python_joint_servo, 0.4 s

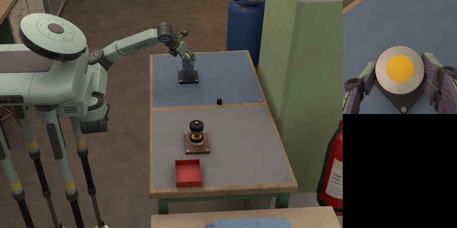R joints -98 102 62 101 102 91 -50, 638 430 119, 42 44 -80, 72 -69 0, 59. Torso joints 552. Base. Camera 611 -1439 1196, -3 79 -61, 100 1 -3
arm.servo_j([-1.702, 1.772, 1.090, 1.770, 1.782, 1.594, -0.871])
arm.gripper.move(0.059)
torso.move(0.552)
base.move(0.000, 0.000, 0.000)

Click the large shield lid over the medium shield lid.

arm.servo_j([-1.700, 1.768, 1.099, 1.767, 1.778, 1.596, -0.869])
arm.gripper.move(0.047)
